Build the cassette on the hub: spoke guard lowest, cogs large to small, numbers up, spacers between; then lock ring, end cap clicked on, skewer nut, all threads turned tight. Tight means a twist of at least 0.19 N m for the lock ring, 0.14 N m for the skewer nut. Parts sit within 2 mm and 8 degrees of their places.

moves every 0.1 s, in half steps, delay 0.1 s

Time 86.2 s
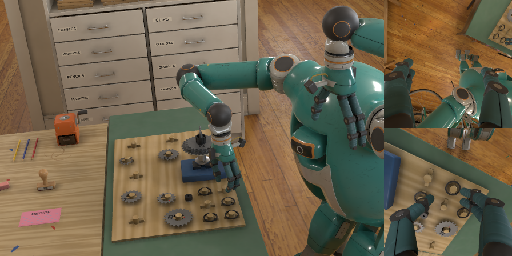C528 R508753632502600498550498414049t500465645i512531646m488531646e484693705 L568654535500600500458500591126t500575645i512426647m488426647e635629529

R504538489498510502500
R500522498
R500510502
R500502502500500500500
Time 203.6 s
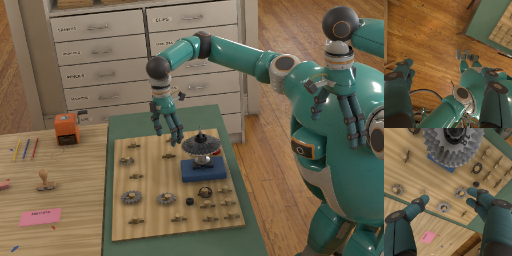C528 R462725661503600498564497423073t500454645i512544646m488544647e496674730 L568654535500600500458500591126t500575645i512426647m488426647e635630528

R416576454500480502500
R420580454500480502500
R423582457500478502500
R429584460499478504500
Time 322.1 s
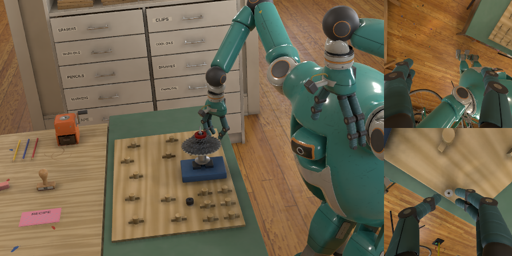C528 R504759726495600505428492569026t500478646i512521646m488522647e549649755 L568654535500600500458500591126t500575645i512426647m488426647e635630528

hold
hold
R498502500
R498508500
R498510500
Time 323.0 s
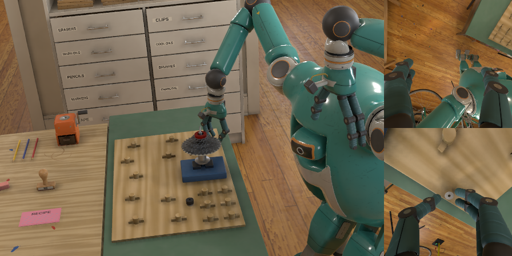C528 R503761725495600505428492569026t500478646i512521646m488522647e547650755 L568654535500600500458500591126t500575645i512426647m488426647e635630528

R500510500
R500510500
R500510500
R500510500
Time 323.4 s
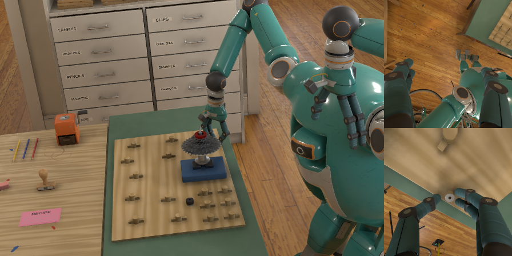C528 R503764725495600505428492569026t500478646i512521646m488522647e545651755 L568654535500600500458500591126t500575645i512426647m488426647e635630528

R500510500
R500510500
R500500502
Rt500498501
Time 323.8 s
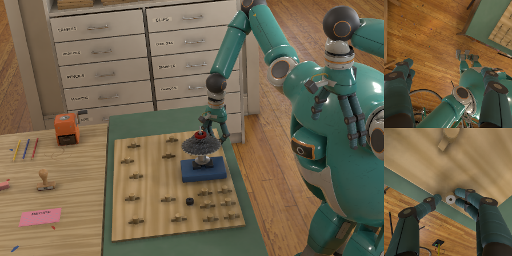C528 R504765725495600505428493569025t500479645i512521646m488522647e543652755 L568654535500600500458500591126t500575645i512426647m488426647e635630528

hold
Rt500499500
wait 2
R500498500t500501500i500499500m500498499
R500494500t500503499i500498499m500496499
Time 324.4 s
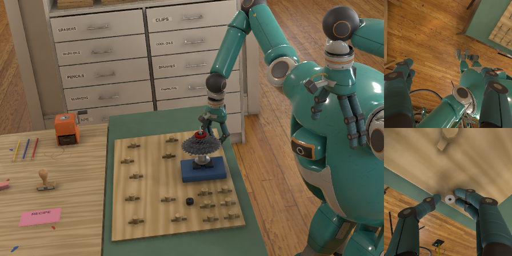C528 R503765725495600505428493569026t500478645i512521646m488522647e544652755 L568654535500600500458500591126t500575645i512426647m488426647e635630528

Rt500507498i500495499m500494498
Rt500509497i500493498m500493498
Rt500505501i500494501m500496501
Rt500501502i500498501
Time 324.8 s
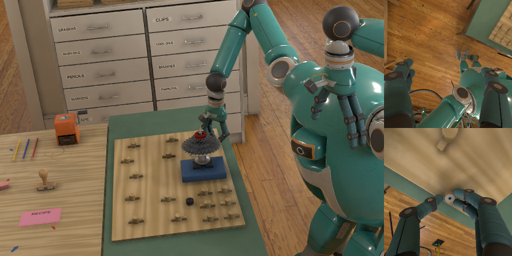C528 R503764725495600505428492569016t500484644i512517645m488516645e544651755 L568654535500600500458500591126t500575645i512426647m488426647e635630528

Rt500500502i500498501m500498501
Rt500496500i500496500m500495500
Rt500497500
Rt500504499i500499499m500499499
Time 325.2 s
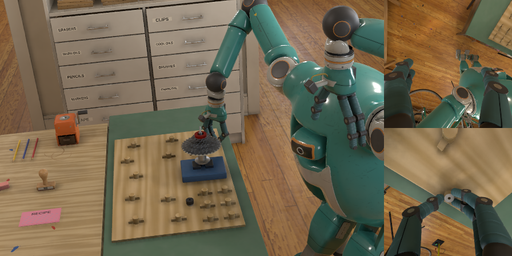C528 R503764725495600505428492569013t500483645i512513646m488513647e544651755 L568654535500600500458500591126t500575645i512426647m488426647e635630528

Rt500509498i500498498m500497498
Ri500498498m500497498
Ri500496498m500495498
Ri500495499
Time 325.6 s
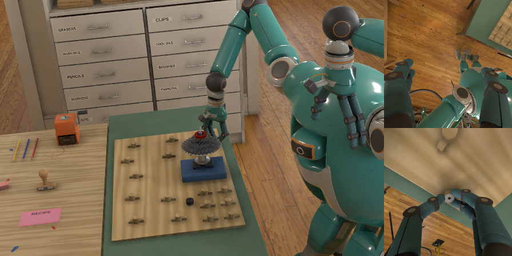C528 R503764725495600505428492569010t500486645i512513646m488513646e544651755 L568654535500600500458500591126t500575645i512426647m488426647e635630528

hold
Rm500494498
R500498500t500506498i500494498
R500482500
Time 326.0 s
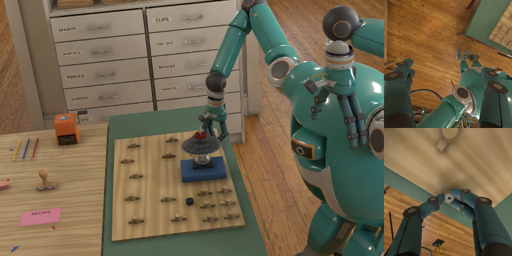C528 R503764725495600505428492569009t500486645i512513646m488512646e544651755 L568654535500600500458500591126t500575645i512426647m488426647e635630528

R498462498t500507497m500494498
R496432489500500502500t500508497
R495406476
R489394457i500494498m500494498e543490501
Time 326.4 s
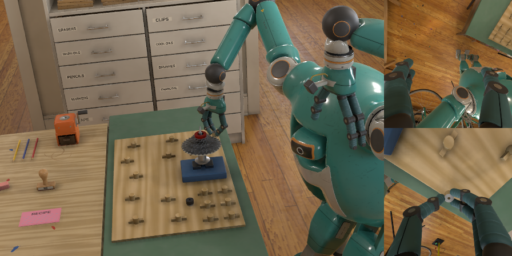C528 R503753724494600506428492569009t500486645i512512646m488512646e550648754 L568654535500600500458500591126t500575645i512426647m488426647e635630528

R483396435t500509497m500493498e515506505
R480402422e483512505
R479408414e452518504
R477412405m500493497e422526502
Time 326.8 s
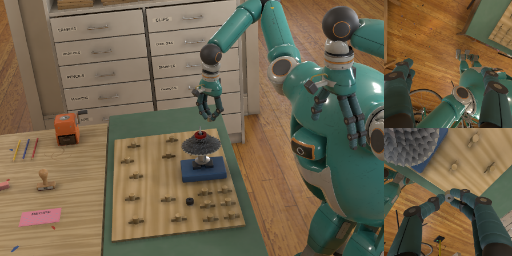C528 R500730710494600506428491569008t500487645i512512646m488512646e555647755 L568654535500600500458500591126t500575645i512426647m488426647e634630528

R476422399e393538494
R475444395e367554482
R475466397
R479492414
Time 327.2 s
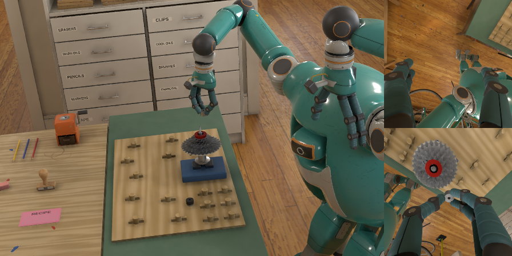C528 R494715688494600506428491569008t500487645i512512646m488511646e533655753 L568654535500600500458500591126t500575645i512426647m488426647e634630528

R485514437
R493520466498500500500
R499518487
hold
